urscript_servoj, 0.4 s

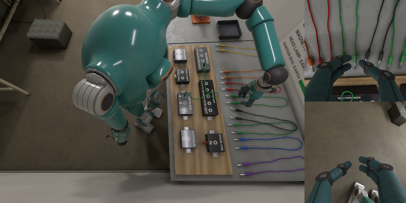R joints 21 0 124 23 91 42 20, -128 -315 360, -67 7 -74, -38 82 43, 17, tips 0 -18 145, 12 16 146, -12 16 146. L joints 95 51 -84 82 91 -77 166, 550 168 849, 0 1 -100, 41 -91 -1, 17, tips 0 17 145, 12 -17 146, -12 -16 147. Torso joints 452. Base. Camera 314 -301 1580, -22 29 -93, 87 50 -5
servoj([0.3686, -0.0080, 2.1581, 0.4060, 1.5890, 0.7283, 0.3546]) # right
rq_move(221) # right
set_thumb([0.000, -0.018, 0.145]) # right
set_index([0.012, 0.016, 0.146]) # right
set_middle([-0.012, 0.016, 0.146]) # right
servoj([1.6515, 0.8852, -1.4584, 1.4386, 1.5899, -1.3354, 2.8953]) # left
rq_move(221) # left
set_thumb([0.000, 0.017, 0.145]) # left
set_index([0.012, -0.017, 0.146]) # left
set_middle([-0.012, -0.016, 0.147]) # left
set_torso([0.452])
set_base([0.000, 0.000, 0.0000])

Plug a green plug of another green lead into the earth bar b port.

set_thumb([0.000, -0.017, 0.145]) # right
set_index([0.012, 0.016, 0.147]) # right
set_middle([-0.012, 0.016, 0.147]) # right
servoj([1.6350, 0.8743, -1.4608, 1.4257, 1.5746, -1.3182, 2.8891]) # left
set_thumb([0.000, 0.018, 0.145]) # left
set_index([0.012, -0.017, 0.147]) # left
set_middle([-0.012, -0.017, 0.147]) # left
set_base([0.000, 0.000, -0.0002])
